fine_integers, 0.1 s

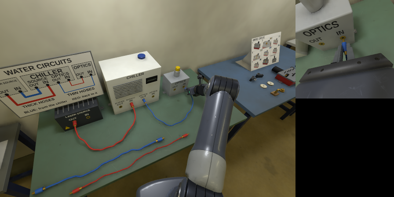R 754 -234 72, 74 24 -63, 31 -95 1, 14. Base. Camera 22 143 772, 69 -8 -72, -11 -99 0
75396,-23369,7165,-26889,-4296,-12876,1425,0,0,0

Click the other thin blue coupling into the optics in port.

76134,-23163,7251,-26890,-4287,-12885,35,-4,-1,0
